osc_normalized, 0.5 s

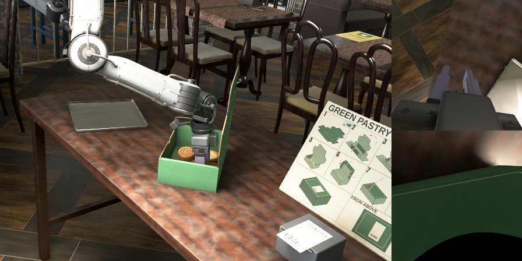R 252 -509 814, 7 -10 -99, -82 -57 0, 69. L 373 252 899, 45 0 -89, 0 -100 0, 28. Base. Camera -719 -1366 1545, 66 62 -43, 71 -70 9

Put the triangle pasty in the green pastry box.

[-0.004, -0.002, -0.095, 0.002, 0.003, 0.001, -0.78, 0.000, 0.000, 0.000, 0.000, 0.000, 0.000, 0.40, 0.000, 0.000, 0.000]
